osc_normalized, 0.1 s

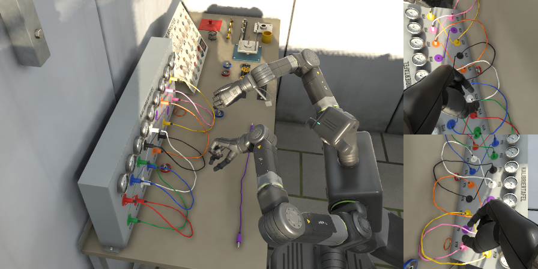R 574 -244 172, 54 -40 -74, 60 80 1, 9, tips 15 30 124, 15 64 125, 7 43 74, -10 40 66, -22 40 59. L 553 53 148, 54 45 -71, -55 83 11, 9, tips 15 -30 124, 15 -64 125, 7 -43 74, -10 -40 66, -22 -39 59. Base. Camera 463 930 1182, 11 -70 -71, -99 -15 0

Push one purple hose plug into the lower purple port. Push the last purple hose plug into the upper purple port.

[-0.072, -0.022, -0.041, -0.018, 0.017, -0.113, 0.82, 0.000, 0.000, 0.000, 0.000, 0.000, 0.000, 0.000, 0.000, 0.000, 0.000, 0.000, 0.000, 0.000, 0.000, 0.000, -0.057, 0.090, -0.008, 0.005, 0.003, 0.109, 0.81, 0.000, 0.000, 0.000, 0.000, 0.000, 0.000, 0.000, 0.000, 0.000, 0.000, 0.000, 0.000, 0.000, 0.000, 0.000, 0.000, 0.000, 0.000]
